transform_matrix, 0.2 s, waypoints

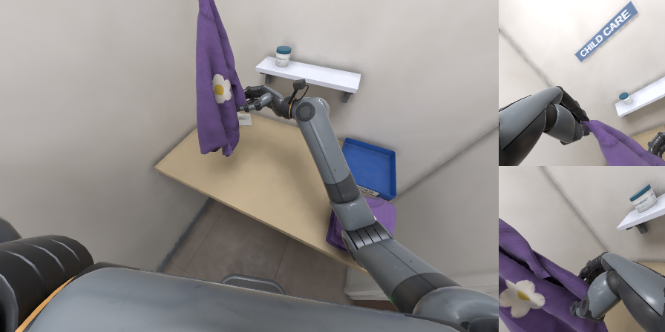R 604 102 334, -24 95 -21, 97 25 1, 38, tips 17 20 124, 26 74 125, 6 74 125, -15 74 121. L 572 178 601, 46 -3 -89, -88 8 -46, 0, tips 16 -39 124, 24 -55 125, 6 -51 126, -13 -48 121. Base. Head 8 52. Camera 125 10 632, 61 8 -79, 14 -99 0
right matrix: -0.058 0.969 -0.238 0.604 0.199 0.245 0.949 0.102 0.978 0.007 -0.207 0.334; gripper: 0.038; thumb: 0.017 0.020 0.124; index: 0.026 0.074 0.125; middle: 0.006 0.074 0.125; ring: -0.015 0.074 0.121
left matrix: -0.082 -0.883 0.462 0.572 -0.997 0.077 -0.031 0.178 -0.008 -0.463 -0.886 0.601; gripper: 0.000; thumb: 0.016 -0.039 0.124; index: 0.024 -0.055 0.125; middle: 0.006 -0.051 0.126; ring: -0.013 -0.048 0.121
base: 0.000 0.000 0.000
head: 0.139 0.908

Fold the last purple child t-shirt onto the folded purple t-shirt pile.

right matrix: -0.058 0.969 -0.239 0.604 0.211 0.246 0.946 0.102 0.976 0.005 -0.219 0.334; gripper: 0.023; thumb: 0.017 0.027 0.124; index: 0.026 0.065 0.125; middle: 0.006 0.065 0.125; ring: -0.015 0.065 0.121
left matrix: -0.083 -0.883 0.463 0.572 -0.997 0.077 -0.031 0.178 -0.008 -0.463 -0.886 0.601; thumb: 0.023 -0.080 0.100; index: 0.022 -0.029 0.112; middle: 0.006 -0.036 0.118; ring: -0.012 -0.048 0.120
base: 0.000 0.000 -0.001
